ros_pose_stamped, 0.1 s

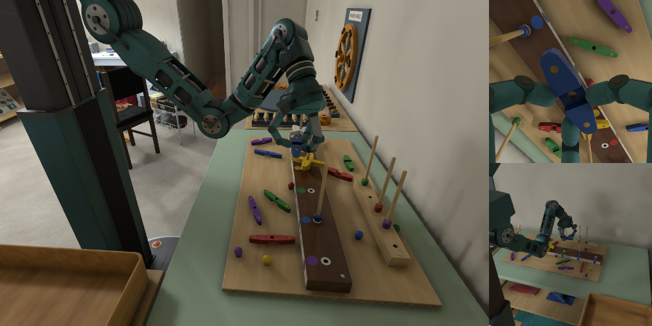R 539 -127 187, 1 -4 -100, -51 86 -4, 31, tips 0 -23 136, 21 12 136, -20 12 136. Base. Camera 476 -694 476, -10 85 -51, 99 11 -1
pose: {position: {x: 0.5394, y: -0.1275, z: 0.1871}, orientation: {x: 0.262, y: -0.965, z: 0.021, w: 0.001}}
gripper: {position: 0.0306}
thumb: {thumb_x: 0.0000, thumb_y: -0.0229, thumb_z: 0.1356}
index: {index_x: 0.0214, index_y: 0.0123, index_z: 0.1360}
middle: {middle_x: -0.0201, middle_y: 0.0116, middle_z: 0.1356}
base: {forward: 0.0000, left: 0.0000, turn_left: 0.000}

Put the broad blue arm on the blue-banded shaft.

pose: {position: {x: 0.5686, y: -0.1662, z: 0.1957}, orientation: {x: 0.183, y: -0.983, z: 0.021, w: 0.005}}
gripper: {position: 0.0156}
thumb: {thumb_x: 0.0000, thumb_y: -0.0219, thumb_z: 0.1354}
index: {index_x: 0.0184, index_y: 0.0094, index_z: 0.1341}
middle: {middle_x: -0.0182, middle_y: 0.0110, middle_z: 0.1346}
